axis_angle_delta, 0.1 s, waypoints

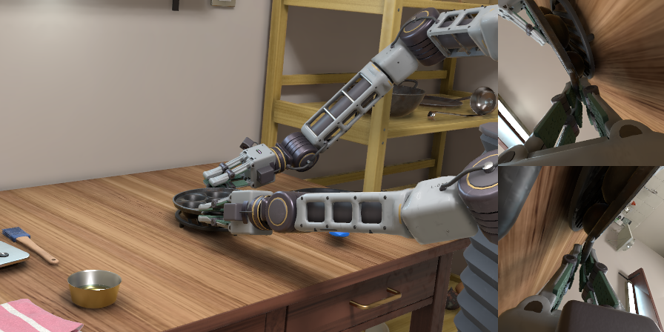R 567 -612 61, 92 27 -26, 16 35 92, 9. L 610 -370 59, 45 -85 -28, 2 32 -95, 8. Camera 881 1061 499, -22 -95 -23, -97 21 8

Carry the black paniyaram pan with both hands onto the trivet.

right position: 0.2 0.0 -0.5; rotation: 0.00 0.86 -0.51 3.4; gripper: 2.0
left position: 0.0 0.0 -0.6; rotation: 0.79 -0.55 -0.28 1.1; gripper: 2.0
